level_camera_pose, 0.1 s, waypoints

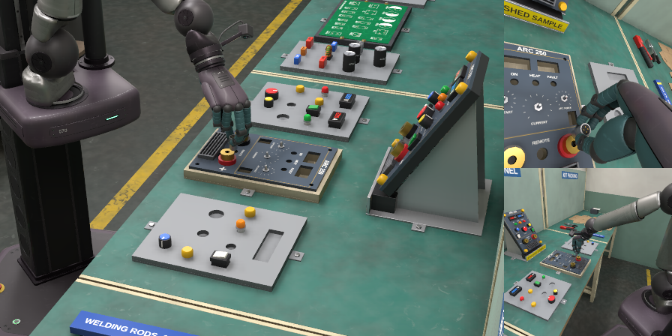R -32 782 1437, 0 100 0, 55 -1 -83, 10, tips 15 34 124, 24 58 125, 6 60 126, -10 43 56, -22 41 51. Base. Camera 870, 0 51 86, 100 0 0
R492695609500600500555499417010t500500500i500500500m500500500r500500500l500500500 B500500500

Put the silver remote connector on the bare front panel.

R492699619500600500556500417000t501512497i499495498m500494497 B500501500
